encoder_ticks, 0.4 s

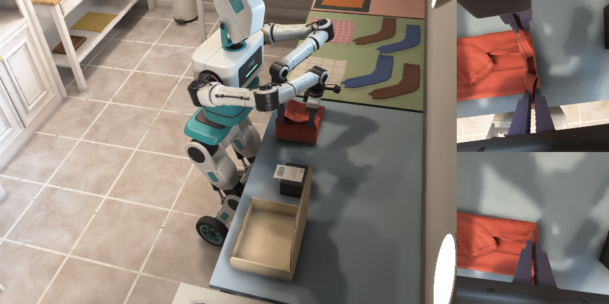R joints 105 7 -104 88 -71 79 64, 418 30 121, -5 1 -100, 22 -97 -2, 5. L joints 103 11 -95 120 -82 84 -59, 290 -1 122, 4 3 -100, 22 -97 -2, 8. Torso joints 310. Base. Camera 953 -1439 1452, -40 60 -69, 86 50 -7
3244,2124,866,3047,1241,2946,2780,5,3221,2171,963,3412,1115,2999,1376,8,310,0,0,2048

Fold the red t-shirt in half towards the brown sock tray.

3257,2043,878,2989,1250,2975,2801,3,3230,2263,979,3497,1119,2995,1372,8,310,0,0,2048
